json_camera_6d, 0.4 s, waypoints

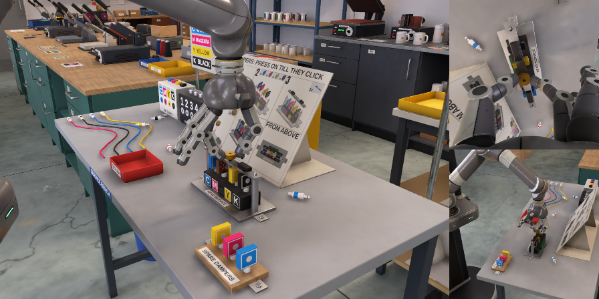R 13 2 890, 2 93 37, -97 11 -23, 20, tips 0 -23 175, 30 113 167, 0 21 177, -30 112 166. Camera 1332, -2 -93 -37
{"arm": {"position": [0.013, 0.002, 0.890], "rotation": [0.257, 0.356, -0.898, -0.966, 0.110, -0.233], "gripper": 0.020, "thumb": [0.000, -0.023, 0.175], "index": [0.030, 0.113, 0.167], "middle": [0.000, 0.021, 0.177], "ring": [-0.030, 0.112, 0.166]}}

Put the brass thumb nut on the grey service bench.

{"arm": {"position": [0.013, 0.002, 0.890], "rotation": [0.914, 0.135, -0.381, -0.404, 0.346, -0.847], "gripper": 0.005, "thumb": [0.000, -0.011, 0.171], "index": [0.030, 0.100, 0.175], "middle": [0.000, 0.001, 0.170], "ring": [-0.030, 0.099, 0.174]}}
